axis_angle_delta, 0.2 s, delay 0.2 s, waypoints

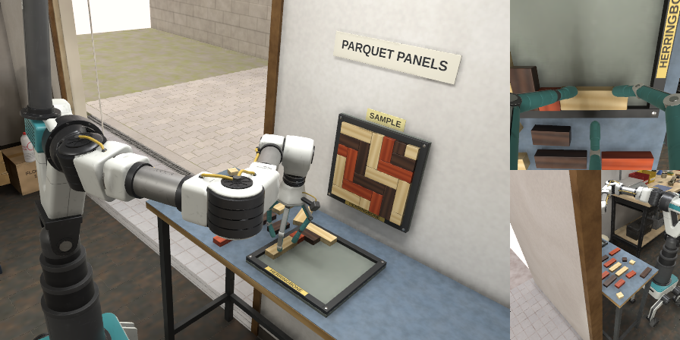R 528 -345 45, -1 8 -100, -94 35 4, 57, tips 0 -35 199, 30 17 199, -30 18 199. Base. Camera -162 -1114 797, 53 71 -46, 81 -58 5

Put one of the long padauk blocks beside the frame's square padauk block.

position: -4.8 7.1 1.0; rotation: 0.51 0.75 0.42 0.2; gripper: 5.7; thumb: 0.0 0.1 0.0; index: 0.0 0.0 0.0; middle: 0.0 0.0 0.0
base: 0.0 0.0 0.0
